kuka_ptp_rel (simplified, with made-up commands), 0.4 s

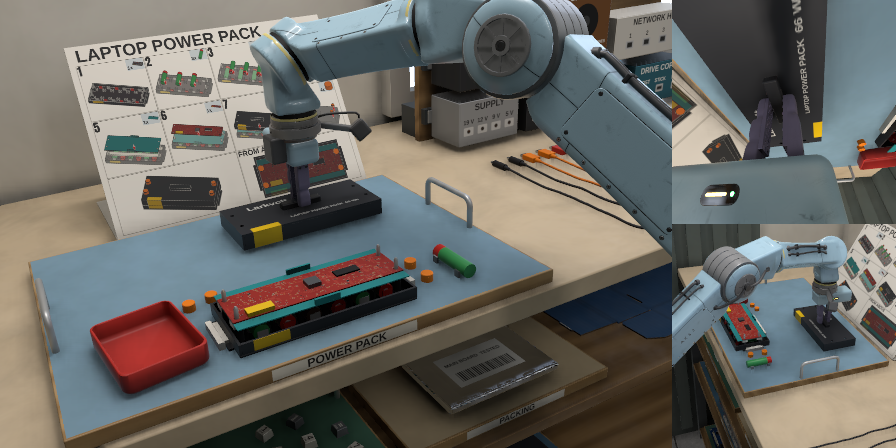R joints -13 49 13 55 -38 93 -93, 678 206 62, -1 0 -100, -100 2 1, 13. Torso joints 399. Base. Camera -128 553 416, 82 -40 -42, -47 -88 -6

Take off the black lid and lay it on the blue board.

PTP_REL {A1 0.39, A2 0.25, A3 0.32, A4 1.00, A5 0.76, A6 -1.48, A7 0.55}
GRIP(27.8)
